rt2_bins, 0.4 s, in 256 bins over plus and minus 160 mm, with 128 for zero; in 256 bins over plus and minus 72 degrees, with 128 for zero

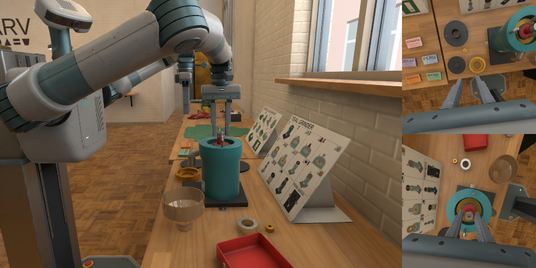R 571 8 247, 0 0 -100, -100 -7 0, 34. L 437 244 291, 0 -1 -100, 1 -100 1, 40. Base. Camera 508 -823 449, -1 97 -24, 100 0 -2

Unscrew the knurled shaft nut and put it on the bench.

0 128 128 128 128 128 158 221 128 128 128 128 128 128 175 128 128 128
